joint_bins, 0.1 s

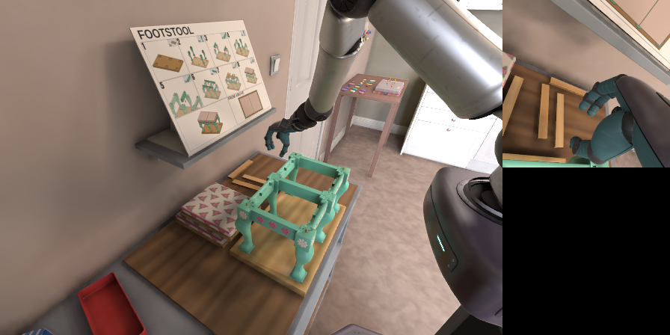R joints 6 57 -39 104 -47 -31 65, 530 -308 234, 9 -8 -99, 87 -48 12, 38, tips 15 20 124, 23 73 125, 6 73 125, -10 40 66, -22 39 60. Torso joints 866. Base. Camera 340 432 659, 30 -78 -55, -93 -36 1

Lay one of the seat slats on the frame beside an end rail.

122 139 124 121 148 137 129 100 128 128 128 128 128 128 128 128 128 128 128 128 128 128 128 128 128 128 128
